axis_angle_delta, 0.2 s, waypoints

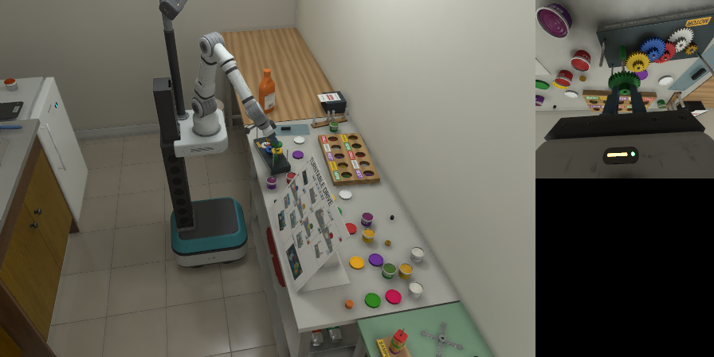R 391 -338 185, 49 6 -87, -13 99 -1, 20. Base. Camera 25 -1991 1462, 14 73 -67, 98 -18 1

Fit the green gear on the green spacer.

position: -0.2 0.0 -1.0; gripper: 1.6
base: 0.0 0.0 0.0
